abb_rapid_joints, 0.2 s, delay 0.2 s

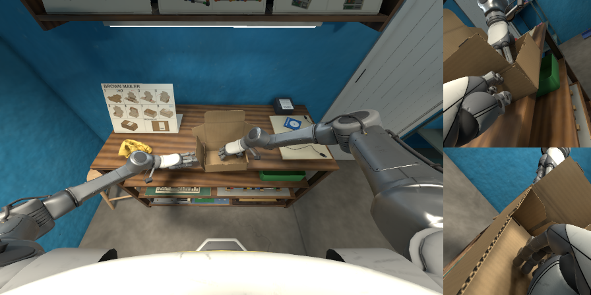R joints 66 39 -108 76 -34 16 82, 596 -49 839, 21 4 -98, -6 100 3, 71, tips 12 8 133, 25 96 136, 7 94 135, -11 94 131. L joints 19 53 -50 85 -65 31 100, 521 208 837, 12 -25 -96, -40 88 -27, 36, tips 30 -105 101, 28 -155 104, 5 -160 117, -19 -157 105. Torso joints 852. Base. Head 0 52. Camera 129 2 1543, 61 0 -79, 0 -100 0
T_ROB_R: MoveAbsJ [65.9,38.9,-107.5,76.3,-34.0,15.7,81.7], vmax, fine, tool0;
T_ROB_R: g_MoveTo 70.9;
T_ROB_R: Set_thumb [11.6,7.8,133.4];
T_ROB_R: Set_index [24.5,95.8,135.5];
T_ROB_R: Set_middle [6.8,94.0,135.4];
T_ROB_R: Set_ring [-11.2,94.4,131.3];
T_ROB_L: MoveAbsJ [18.8,53.5,-50.2,85.5,-64.7,31.0,100.4], vmax, fine, tool0;
T_ROB_L: g_MoveTo 36.5;
T_ROB_L: Set_thumb [30.5,-104.7,101.0];
T_ROB_L: Set_index [28.2,-154.5,104.3];
T_ROB_L: Set_middle [4.7,-160.3,116.7];
T_ROB_L: Set_ring [-18.9,-156.7,105.4];
Set_torso [851.5];
Set_base [0.0,0.0,0.0];
Set_head [0.0,52.3];

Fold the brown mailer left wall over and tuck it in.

T_ROB_R: MoveAbsJ [66.7,38.2,-109.3,76.0,-34.5,14.9,82.7], vmax, fine, tool0;
T_ROB_R: g_MoveTo 70.5;
T_ROB_R: Set_thumb [11.3,7.9,133.4];
T_ROB_R: Set_index [27.0,94.3,135.4];
T_ROB_R: Set_middle [6.8,94.2,135.4];
T_ROB_R: Set_ring [-11.2,94.6,131.3];
T_ROB_L: MoveAbsJ [27.3,51.4,-48.6,77.4,-56.3,50.9,88.9], vmax, fine, tool0;
T_ROB_L: g_MoveTo 38.7;
T_ROB_L: Set_thumb [30.7,-104.9,101.3];
T_ROB_L: Set_index [29.3,-155.7,103.5];
T_ROB_L: Set_middle [4.7,-165.7,110.2];
T_ROB_L: Set_ring [-19.0,-156.1,105.7];
